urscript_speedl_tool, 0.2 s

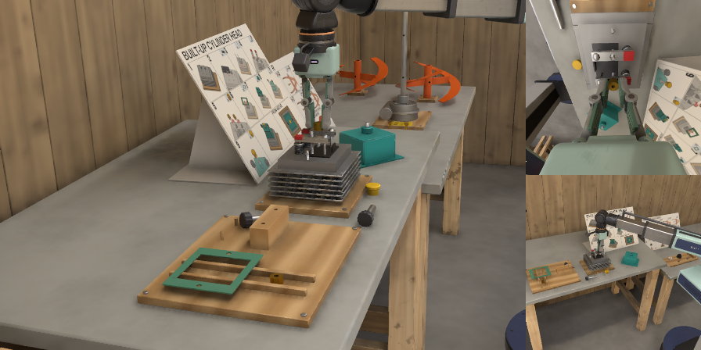R 88 317 1255, 0 100 0, -95 0 32, 17. Base. Camera 446, -1 32 95, 100 4 0

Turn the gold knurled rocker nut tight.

speedl(in_tool([0.000, 0.000, 0.000, 0.00, 0.00, 1.32]), a=5)
rq_move(255)
set_base([0.000, 0.000, 0.00])
